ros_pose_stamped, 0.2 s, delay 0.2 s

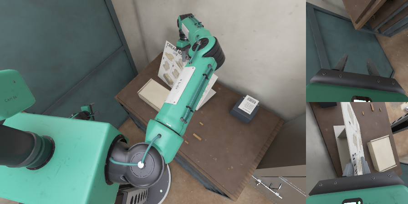R 712 -331 287, -35 -8 -93, -73 64 22, 24. L 393 272 110, 69 12 -71, -70 -14 -70, 59. Base. Camera 55 -333 1004, 42 19 -88, 16 -98 -14
right_pose: {position: {x: 0.7124, y: -0.3307, z: 0.2866}, orientation: {x: 0.422, y: -0.888, z: -0.041, w: 0.179}}
right_gripper: {position: 0.0242}
left_pose: {position: {x: 0.3926, y: 0.2718, z: 0.1102}, orientation: {x: -0.713, y: 0.590, z: -0.246, w: 0.289}}
left_gripper: {position: 0.0590}
base: {forward: 0.0000, left: 0.0000, turn_left: 0.000}

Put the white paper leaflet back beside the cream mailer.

right_pose: {position: {x: 0.7367, y: -0.3527, z: 0.2667}, orientation: {x: 0.415, y: -0.898, z: 0.054, w: 0.135}}
right_gripper: {position: 0.0453}
left_pose: {position: {x: 0.3927, y: 0.2716, z: 0.1103}, orientation: {x: -0.713, y: 0.590, z: -0.246, w: 0.289}}
left_gripper: {position: 0.0592}
